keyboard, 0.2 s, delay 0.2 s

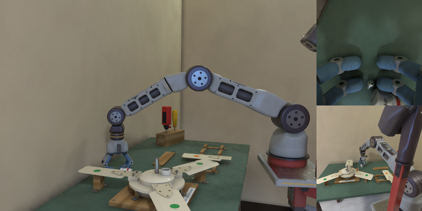R -177 467 1329, 0 100 1, 95 0 31, 21, tips 18 -19 130, 18 18 130, -18 18 130, -18 -18 130. Base. Camera 1264, 0 13 99, 100 0 0

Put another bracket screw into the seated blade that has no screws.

> a4 s1
